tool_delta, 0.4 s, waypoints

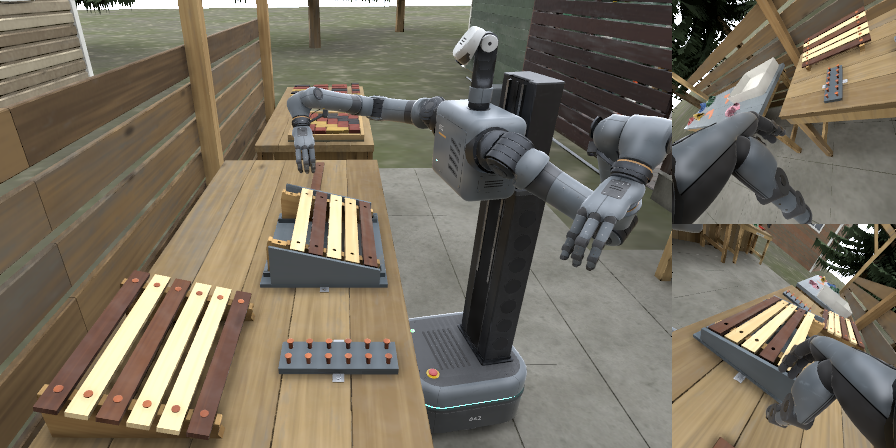R -96 547 1473, 6 100 -1, 6 -1 -100, 50, tips 17 14 124, 26 79 124, 6 80 125, -16 80 121. L 473 438 731, 0 100 1, 77 -1 63, 96, tips 17 13 122, 29 -106 123, 6 -107 125, -18 -107 121. Base. Camera 702, 0 47 88, 100 1 0

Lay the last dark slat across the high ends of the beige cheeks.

R505454501504502449499t500501500i500500500m500500500r500500500 L500500500 B500500500
